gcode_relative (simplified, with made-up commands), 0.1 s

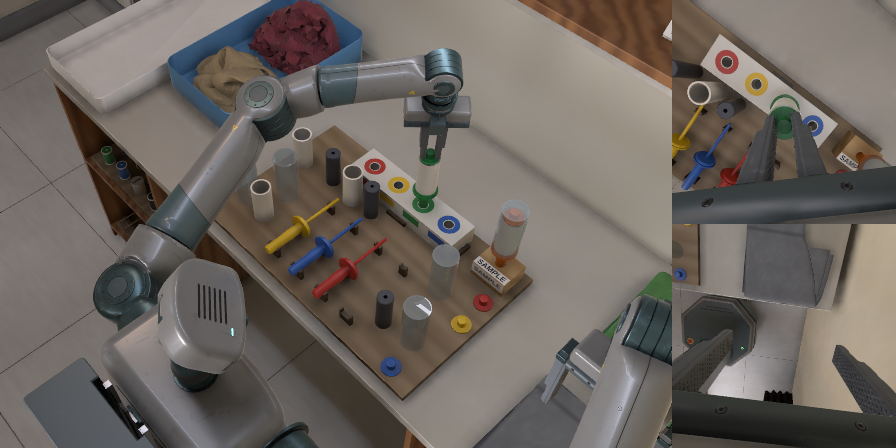R 377 -469 477, 0 0 -100, 0 -100 0, 128. L 750 150 253, 11 10 -99, 71 -70 1, 19. Base. Camera -145 -535 1461, 41 45 -80, 74 -67 0

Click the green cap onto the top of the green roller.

T1 G91 G1 X0.4 Y0.1 Z-0.1
T2 G91 G1 X0.0 Y-0.1 Z5.8 A0.0 B0.0 C0.0 S0.0
